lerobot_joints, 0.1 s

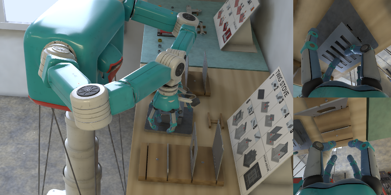R joints 80 73 -65 120 -79 91 22, 389 -264 198, 0 1 -100, -73 -68 -1, 44, tips 0 -29 123, 29 0 123, 0 29 123, -28 0 123. L joints 74 26 -73 106 -104 91 10, 361 29 64, 1 1 -100, 13 -99 0, 20, tips 0 17 111, 75 0 122, 0 -17 111, -76 0 122. Torso joints 479. Base. Camera 561 -1357 1021, -18 82 -55, 97 24 5
{"right_j1.pos": 80.0, "right_j2.pos": 72.6, "right_j3.pos": -64.8, "right_j4.pos": 120.1, "right_j5.pos": -79.3, "right_j6.pos": 91.0, "right_j7.pos": 22.2, "right_grip.pos": 35, "right_thumb_x.pos": 0.0, "right_thumb_y.pos": -28.8, "right_thumb_z.pos": 123.3, "right_index_x.pos": 28.6, "right_index_y.pos": 0.0, "right_index_z.pos": 123.1, "right_middle_x.pos": 0.0, "right_middle_y.pos": 28.6, "right_middle_z.pos": 123.1, "right_ring_x.pos": -28.4, "right_ring_y.pos": 0.0, "right_ring_z.pos": 123.1, "left_j1.pos": 74.5, "left_j2.pos": 25.5, "left_j3.pos": -72.6, "left_j4.pos": 105.7, "left_j5.pos": -103.5, "left_j6.pos": 91.4, "left_j7.pos": 10.5, "left_grip.pos": 16, "left_thumb_x.pos": 0.0, "left_thumb_y.pos": 16.6, "left_thumb_z.pos": 110.9, "left_index_x.pos": 75.3, "left_index_y.pos": 0.0, "left_index_z.pos": 122.1, "left_middle_x.pos": 0.0, "left_middle_y.pos": -16.6, "left_middle_z.pos": 111.0, "left_ring_x.pos": -75.8, "left_ring_y.pos": 0.0, "left_ring_z.pos": 122.0, "t1.pos": 478.8, "forward.pos": 0.0, "left.pos": 0.0, "turn_left.pos": 0.0}

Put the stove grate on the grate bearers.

{"right_j1.pos": 80.0, "right_j2.pos": 72.6, "right_j3.pos": -64.8, "right_j4.pos": 120.1, "right_j5.pos": -79.3, "right_j6.pos": 91.0, "right_j7.pos": 22.2, "right_grip.pos": 35, "right_thumb_x.pos": 0.0, "right_thumb_y.pos": -29.0, "right_thumb_z.pos": 122.5, "right_index_x.pos": 28.8, "right_index_y.pos": 0.0, "right_index_z.pos": 123.1, "right_middle_x.pos": 0.0, "right_middle_y.pos": 28.7, "right_middle_z.pos": 123.1, "right_ring_x.pos": -28.8, "right_ring_y.pos": 0.0, "right_ring_z.pos": 123.1, "left_j1.pos": 74.0, "left_j2.pos": 25.5, "left_j3.pos": -73.1, "left_j4.pos": 105.5, "left_j5.pos": -104.1, "left_j6.pos": 91.0, "left_j7.pos": 10.3, "left_grip.pos": 4, "left_thumb_x.pos": 0.0, "left_thumb_y.pos": 9.6, "left_thumb_z.pos": 105.9, "left_index_x.pos": 75.2, "left_index_y.pos": 0.0, "left_index_z.pos": 122.2, "left_middle_x.pos": 0.0, "left_middle_y.pos": -4.8, "left_middle_z.pos": 103.2, "left_ring_x.pos": -75.7, "left_ring_y.pos": 0.0, "left_ring_z.pos": 122.1, "t1.pos": 478.8, "forward.pos": 0.0, "left.pos": 0.0, "turn_left.pos": 0.0}
